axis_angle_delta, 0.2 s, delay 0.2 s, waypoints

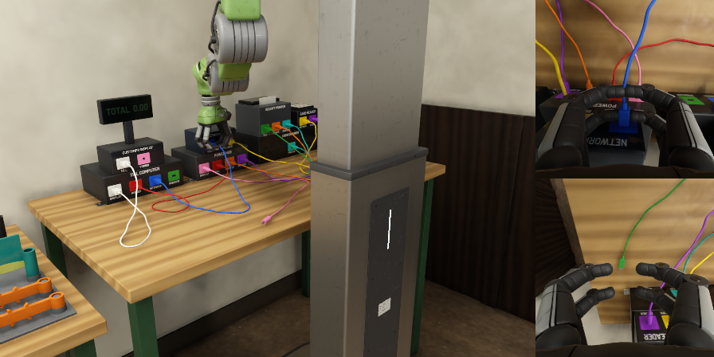R 413 -552 151, 0 -1 -100, 1 100 -1, 28, tips 19 -22 131, 18 22 131, -18 22 131, -18 -22 131. L 506 -7 103, 0 -5 -100, -1 100 -5, 0, tips 20 4 129, 18 -5 129, -18 -12 129, -18 11 128. Base. Camera -724 810 477, 73 -61 -31, -65 -76 -2

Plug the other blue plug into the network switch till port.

right position: 1.7 -0.8 -4.7; rotation: 0.02 0.02 -1.00 5.7; gripper: 2.8; thumb: 0.0 0.0 0.0; index: 0.0 0.1 0.0; middle: 0.0 0.0 0.0; ring: 0.0 0.0 0.0
left position: 0.1 -0.1 0.2; rotation: -0.82 0.40 0.40 0.7; gripper: 2.7; thumb: -0.1 1.9 0.2; index: 0.0 -1.8 0.2; middle: 0.0 -1.0 0.2; ring: 0.0 1.0 0.2
base: 0.0 0.0 0.0
